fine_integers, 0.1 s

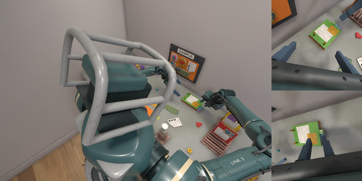R 599 -87 72, 26 38 -89, 7 -92 -38, 28. L 578 98 84, 39 -58 -71, -83 -56 0, 110. Base. Camera -54 -208 774, 42 53 -73, 75 -66 -4
59862,-8674,7250,-27225,-275,-3760,2830,57798,9838,8352,23138,-12292,9442,11000,0,0,0

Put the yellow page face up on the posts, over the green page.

59825,-9928,9680,-27352,-2356,-3689,1457,57787,9810,8356,23139,-12293,9442,11000,2,2,1
